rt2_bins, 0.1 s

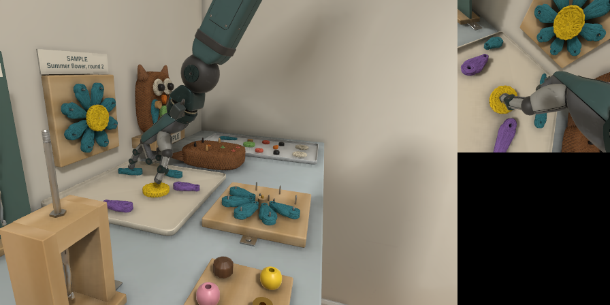R 642 186 27, -12 -3 -99, 95 28 -12, 58, tips 68 20 113, 21 42 63, 4 144 111. Base. Camera 154 565 259, 60 -75 -29, -78 -63 3

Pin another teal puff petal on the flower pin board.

0 125 128 127 128 128 129 99 128 128 128 128 128 128 128 128 128 128 128 128
